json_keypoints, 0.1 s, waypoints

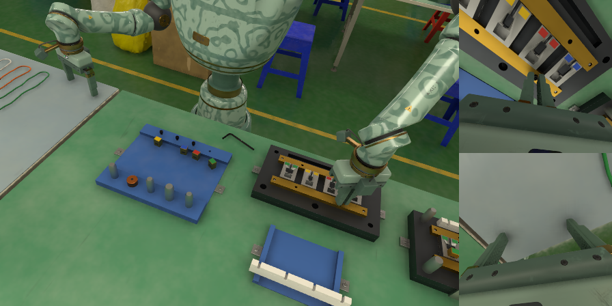R 359 -310 14, 0 0 -100, 0 -100 0, 110. L 248 540 56, 0 0 -100, -70 72 0, 8. Base. Camera 794 529 644, -59 -35 -73, -60 80 11
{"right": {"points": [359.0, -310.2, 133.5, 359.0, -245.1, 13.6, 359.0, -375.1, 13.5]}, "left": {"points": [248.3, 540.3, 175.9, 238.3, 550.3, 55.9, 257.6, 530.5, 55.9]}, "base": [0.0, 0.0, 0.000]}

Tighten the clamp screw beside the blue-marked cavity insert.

{"right": {"points": [358.6, -310.4, 133.2, 358.6, -245.4, 13.2, 358.6, -375.4, 13.1]}, "left": {"points": [248.0, 540.4, 177.0, 239.5, 550.1, 57.1, 255.9, 530.9, 57.0]}, "base": [0.1, 0.0, 0.000]}
